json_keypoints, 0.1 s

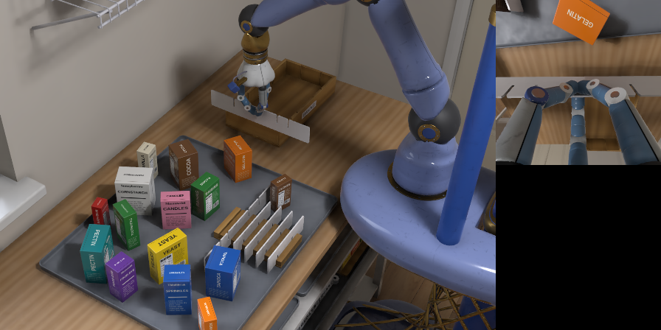R 499 20 162, -5 -1 -100, 81 -58 -3, 0, tips 0 -7 146, 6 3 146, -9 5 146. Base. Camera -265 1335 1273, 39 -65 -65, -85 -52 1
{"arm": {"points": [505.0, 21.3, 281.9, 491.1, 26.3, 162.4, 507.4, 14.7, 161.7], "thumb": [0.0, -7.3, 145.8], "index": [5.5, 2.5, 146.1], "middle": [-9.2, 4.8, 146.4]}, "base": [0.0, 0.0, 0.000]}

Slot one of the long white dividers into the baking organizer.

{"arm": {"points": [520.3, -21.8, 276.8, 508.3, -15.3, 157.1, 521.2, -31.4, 156.7], "thumb": [0.0, 4.0, 139.5], "index": [-9.8, -5.5, 135.6], "middle": [7.2, -4.2, 136.0]}, "base": [0.2, 0.0, 0.000]}
